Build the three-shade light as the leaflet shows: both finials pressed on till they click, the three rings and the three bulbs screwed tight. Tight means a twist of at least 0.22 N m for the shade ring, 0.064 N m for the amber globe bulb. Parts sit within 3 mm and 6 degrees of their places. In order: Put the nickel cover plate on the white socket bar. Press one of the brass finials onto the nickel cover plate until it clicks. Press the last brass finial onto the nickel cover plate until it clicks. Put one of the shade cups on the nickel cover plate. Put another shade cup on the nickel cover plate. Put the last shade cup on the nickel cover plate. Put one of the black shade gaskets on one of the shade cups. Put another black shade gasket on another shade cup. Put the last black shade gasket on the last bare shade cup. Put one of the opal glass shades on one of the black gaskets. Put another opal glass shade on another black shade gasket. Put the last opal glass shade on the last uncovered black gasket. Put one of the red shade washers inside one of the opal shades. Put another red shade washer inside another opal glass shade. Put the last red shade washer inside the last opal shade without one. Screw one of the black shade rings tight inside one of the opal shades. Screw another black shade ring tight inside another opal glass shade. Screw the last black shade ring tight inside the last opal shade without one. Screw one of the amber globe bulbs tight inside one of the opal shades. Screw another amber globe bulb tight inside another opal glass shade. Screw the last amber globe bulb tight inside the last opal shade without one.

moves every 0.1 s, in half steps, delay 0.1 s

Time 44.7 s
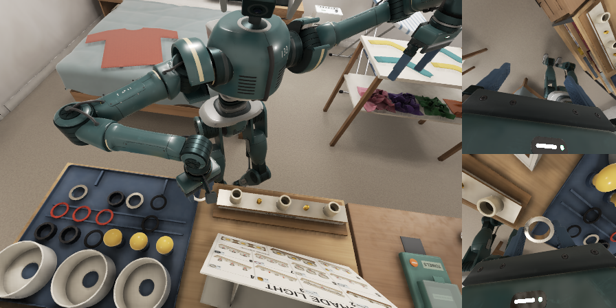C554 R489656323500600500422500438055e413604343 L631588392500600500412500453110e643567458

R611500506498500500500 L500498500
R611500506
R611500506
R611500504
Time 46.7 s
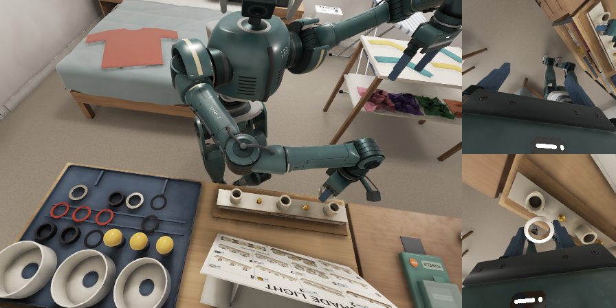C554 R588659329500600500422500438055e513610329 L631588392500600500412500453110e643567457

hold
hold
R509502487
R518502473
R527504462
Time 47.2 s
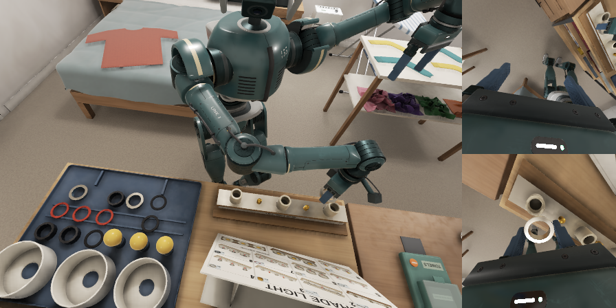C554 R589659326500600500422500438055e515610330 L631588392500600500412500453110e643567457

R531510460
R522520472
R511528487
R504534496
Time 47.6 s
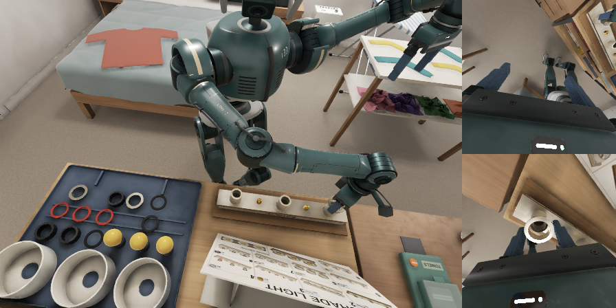C554 R594662320500600500422500438055e520609334 L631588392500600500412500453110e643567457

R500534498
R500534498
R500532500
R500528500
